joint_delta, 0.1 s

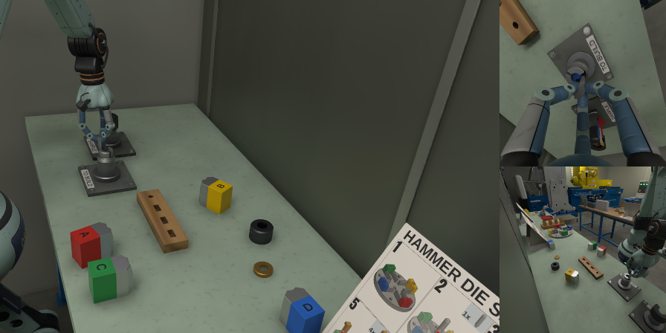R joints -43 11 130 -22 36 -65, 267 219 129, 7 -10 -99, -58 81 -13, 7, tips 0 -13 147, 10 5 146, -9 5 146. Torso joints 274. Base. Camera 178 -982 728, 36 80 -49, 93 -35 11

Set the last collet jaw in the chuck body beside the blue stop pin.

R501508502495490506493t500511495i497493497m504491496 B500500500
